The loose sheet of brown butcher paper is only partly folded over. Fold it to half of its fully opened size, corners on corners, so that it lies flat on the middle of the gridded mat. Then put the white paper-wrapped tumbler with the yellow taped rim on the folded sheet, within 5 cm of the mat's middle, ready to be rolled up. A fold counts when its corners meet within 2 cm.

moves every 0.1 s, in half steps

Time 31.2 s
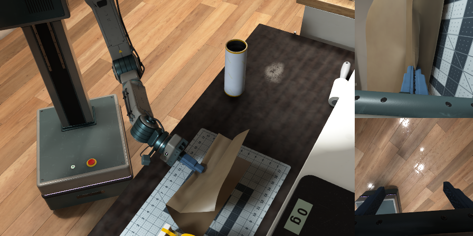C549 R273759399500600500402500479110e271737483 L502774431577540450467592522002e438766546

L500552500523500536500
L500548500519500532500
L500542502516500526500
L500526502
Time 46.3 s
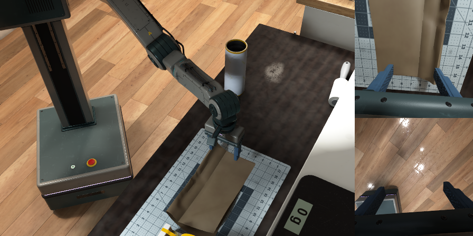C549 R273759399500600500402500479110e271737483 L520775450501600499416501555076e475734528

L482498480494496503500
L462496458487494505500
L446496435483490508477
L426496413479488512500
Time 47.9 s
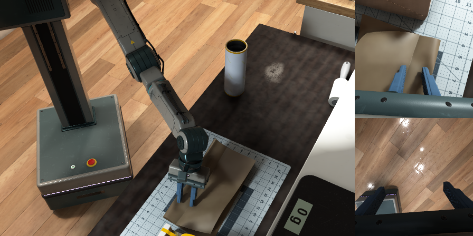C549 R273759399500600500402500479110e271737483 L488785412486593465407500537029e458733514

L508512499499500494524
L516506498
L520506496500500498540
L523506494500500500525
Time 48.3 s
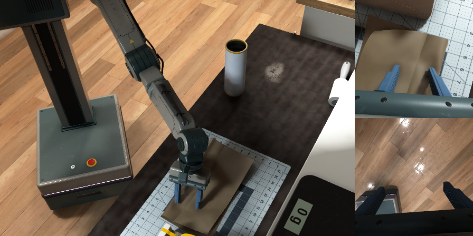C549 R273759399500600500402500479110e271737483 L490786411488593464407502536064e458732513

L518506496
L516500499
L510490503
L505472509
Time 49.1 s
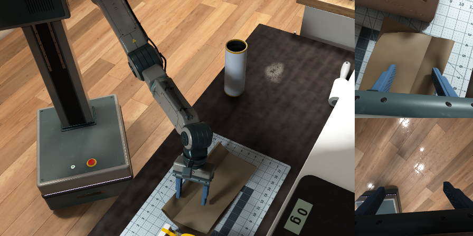C549 R273759399500600500402500479110e271737483 L492781412488593464407502537068e460732514

hold
hold
hold
hold
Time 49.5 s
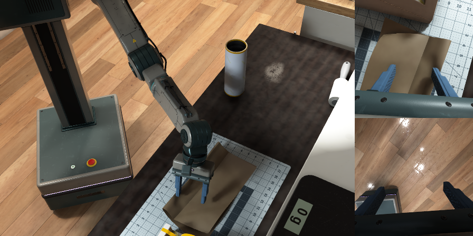C549 R273759399500600500402500479110e271737483 L492779412488593464407502537068e460732514

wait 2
R500494502 L500494502
R500484502e504486496 L500484502e499480494
R500470502e504470496 L500470502e499466494
R500452502e504454496 L500452502e499450494
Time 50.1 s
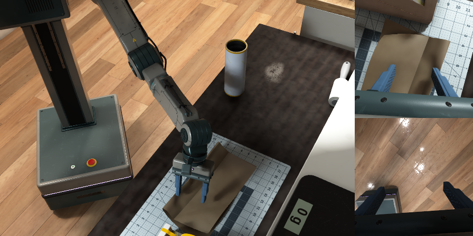C549 R273758399500600500402500479110e271736483 L492777412488593464407502537068e460730514

R500438504e505444494 L500438504e501442494
R500430504e503440494 L500430504e501438494
R500434502e505440494 L500432504e501438494
R500438502e504440496 L500438502e499438494
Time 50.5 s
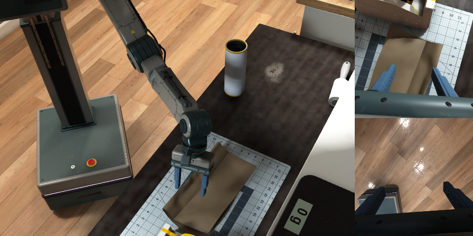C549 R273748399500600500402500479110e271727483 L492767412488593464407502537068e461722514

R500442502e504440496 L500442502e499438494
R500442502e504440496 L500442502e499436494
R500438502e504440496 L500438502e499436494
R500440502e504440496 L500440504e499438494
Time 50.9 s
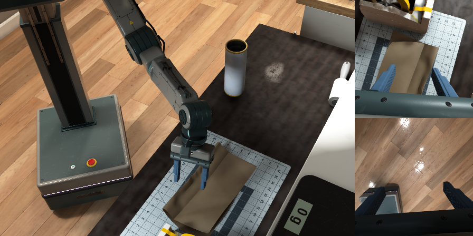C549 R273739399500600500402500479110e271718483 L492758412488593464407502537068e461713514

R500440502e504440496 L500440504e499438494
R500440502e504440496 L500442504e499436494
R500440502e504440496 L498440502e499436494
R500444502e504442498 L498444502e499436494
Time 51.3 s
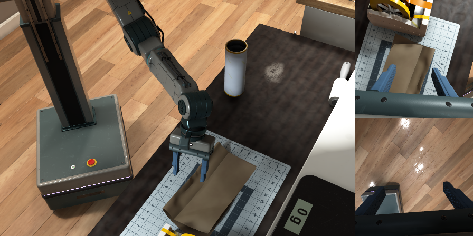C549 R273730399500600500402500479110e271709483 L492749412488593464407502537068e461704514

R500456502e504446500 L498454502e497438494
R500472502
L500486504
hold
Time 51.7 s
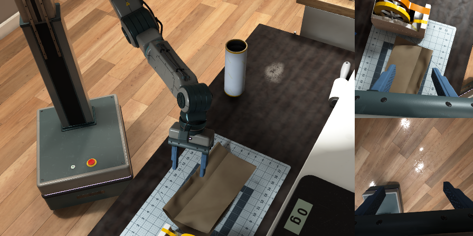C549 R273724399500600500402500479110e271702483 L492744412488593464407502537068e460697514

hold
L505494514502502498503
L509492533505504494508
L518490564509508487500
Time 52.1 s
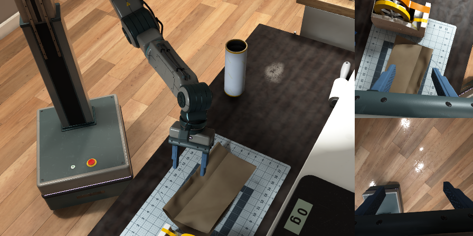C549 R273725398500600500402500479110e271702483 L493744413489593465407503537068e461698515

L527486593512512479514
L535484618517516473500
L542482634519518470507
L543482643521520470500
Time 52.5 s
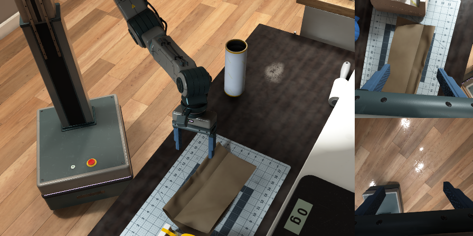C549 R273724399500600500402500479110e271702483 L498742429499596473411511545089e464707526

L545482647521520468507
L544482649523522468500
L544482649523522468506
L546480649523522468500
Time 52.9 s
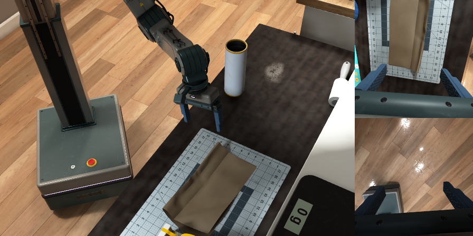C549 R273724399500600500402500479110e271702483 L505739452514598483420521556102e470714543

L547480647523520468507
L547478647523520466500
L547478647523520468500
L544478649527522472500
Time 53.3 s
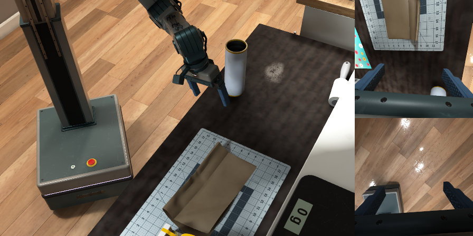C549 R273724399500600500402500479110e271702483 L513737475530595492431527567109e478716562

L544478649532522477500
L542478649536522481500
L542478649540522484500
L542478649542522486500
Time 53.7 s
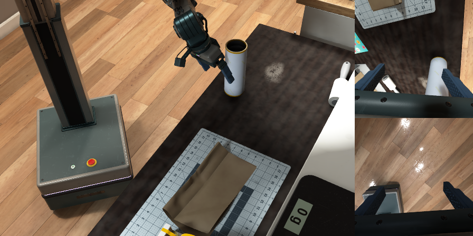C549 R273724399500600500402500479110e271702483 L520734498541591504443522579109e489709582

L542478649541520488500
L539478642539518490500
L536478630537518489500
L527480603529514493500
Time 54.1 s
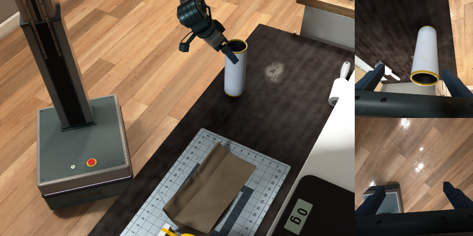C549 R274724399500600500402500479110e271702483 L527731521549585518454507588109e501691601

L519484572521510494500
L510490543512506497500
hold
R500498502
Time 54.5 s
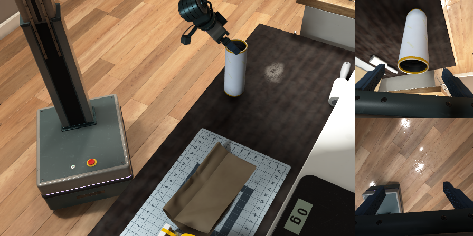C549 R273724399500600500402500479110e271702483 L530729529552582524458500591109e507678607

hold
L498496504
hold
hold
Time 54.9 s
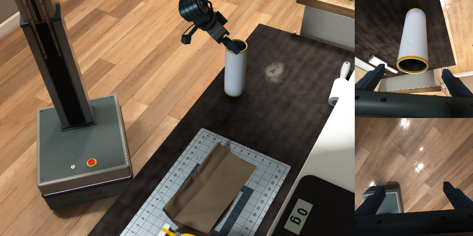C549 R274724399500600500402500479110e271702483 L530729530552582524458500591109e507677607

hold
L502504502
L508514501
L520530502
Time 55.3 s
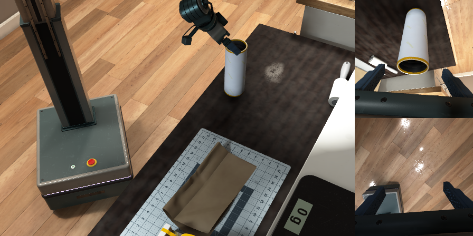C549 R274724399500600500402500479110e271702483 L530731530552582524458500591109e506678607

L528544505500500500494
L535554511
L537558515500500500489
L536558519
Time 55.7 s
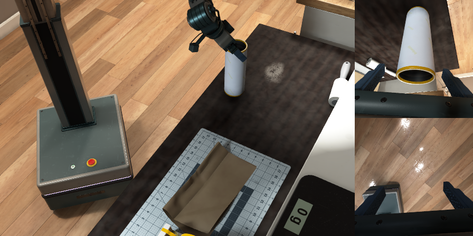C549 R274724399500600500402500479110e271702483 L535738530551582524458500591109e504684607

L534554519500500498487
L529544517
L521532514
L511518509
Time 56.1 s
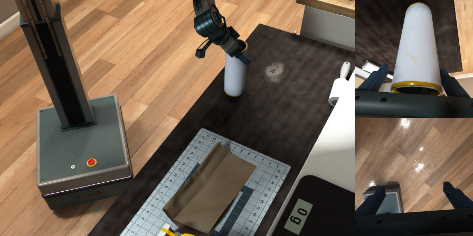C549 R274724399500600500402500479110e271702483 L541747533552582525458500591096e502688609

hold
hold
L500498502500500500464
R498498502
hold
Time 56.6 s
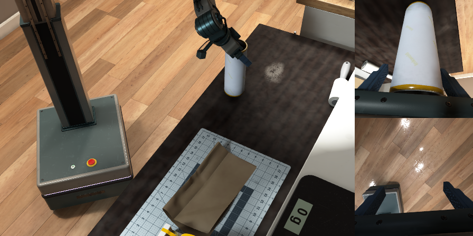C549 R274724399500600500402500479110e271702483 L541748533552582525458499591096e501688609

L498496502
hold
hold
L498496502498500500500
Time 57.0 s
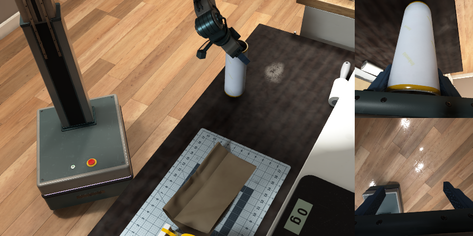C549 R274724399500600500402500479110e271702483 L541748533552582525458499591075e501688609

hold
hold
L500494502
hold
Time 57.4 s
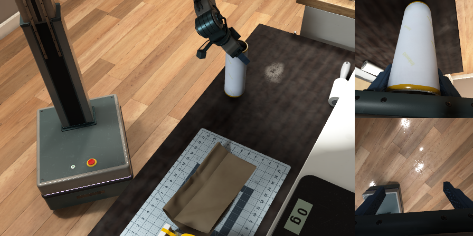C549 R274724399500600500402500479110e271702483 L541748533552582524458500591075e501688609

hold
L498494502
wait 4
L496492502
hold
hold
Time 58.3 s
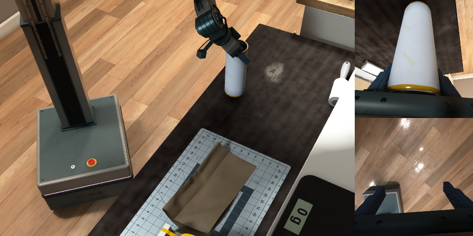C549 R274724399500600500402500479110e271702483 L541747533552582524458500591075e502687609

hold
hold
L496482500
L494466495
L490440479500502500500
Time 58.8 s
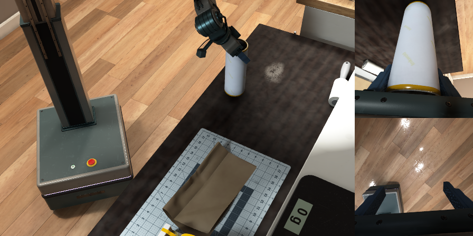C549 R274724399500600500402500479110e271702483 L541746533552582524458500591075e502686609

L484422458500506500500
L477428424500514500500
L468446393500522500500
L460468370500528500500
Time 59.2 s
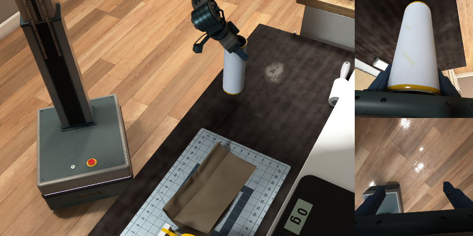C549 R274724399500600500402500479110e271702483 L538736523553582521463499593075e501691602

L457478357498530498500
L455482353498532498500
L455482353498532500500
L455482353500532500500
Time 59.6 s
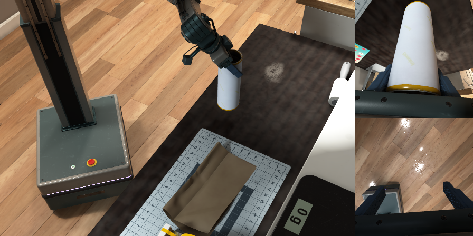C549 R274724399500600500402500479110e271702483 L532733500556582512479500598075e488711581

L455482355500532500500
L455484355498532500500
L455484353498534500500
L455484353498534500500
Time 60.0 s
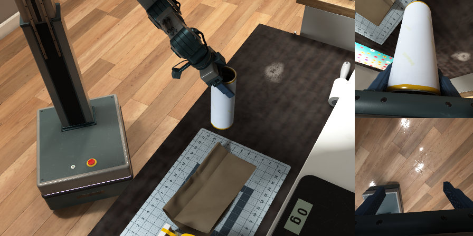C549 R274724399500600500402500479110e271702483 L525731477557582502497499600075e475718559

L455484353498532500500
L455484355498532500500
L455486355498532498500
L453486355498532498500
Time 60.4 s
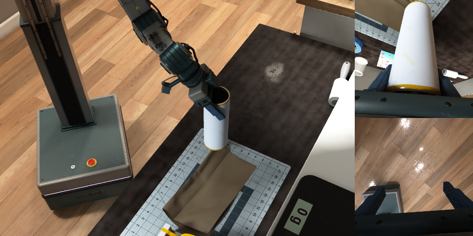C549 R274724399500600500402500479110e271702483 L519730456556582494512500599075e463717539

L453486355498532500500
L455488357498534500500
L458494366500532500500
L466516390500526500500
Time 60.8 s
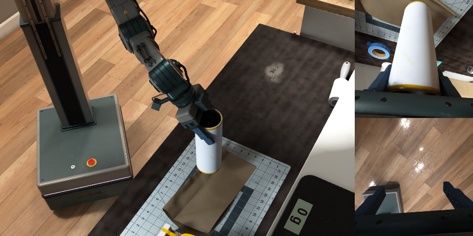C549 R273724399500600500402500479110e271702483 L511728431555582483531499595075e454710523

L473540419498518500500
L484564454
L492574479498506500500
L498568496
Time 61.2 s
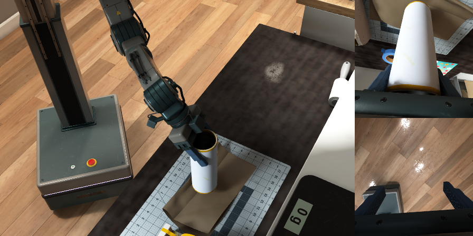C549 R273724399500600500402500479110e271702483 L507736419553582478539500592075e450707517

L500556504
L500540504
L500528504
L500516504
